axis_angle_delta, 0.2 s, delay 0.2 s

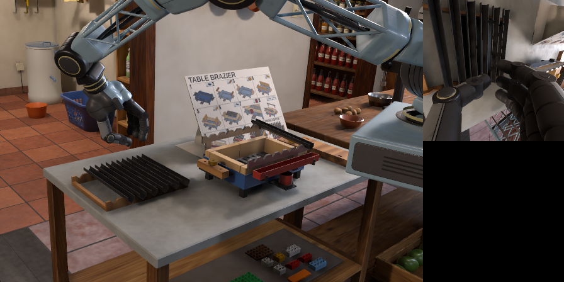R 786 172 167, -14 -53 -84, -24 -80 54, 8, tips 0 -17 176, 30 15 178, 0 14 178, -30 15 178. Base. Camera -57 1109 599, 50 -80 -33, -84 -54 5

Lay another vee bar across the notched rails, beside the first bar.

position: 4.4 6.6 -5.0; rotation: -0.76 0.65 -0.05 1.7; gripper: 0.8; thumb: 0.0 0.0 0.0; index: 0.0 0.0 -0.1; middle: 0.0 0.0 0.0; ring: 0.0 0.0 0.0
base: 0.0 0.0 0.0
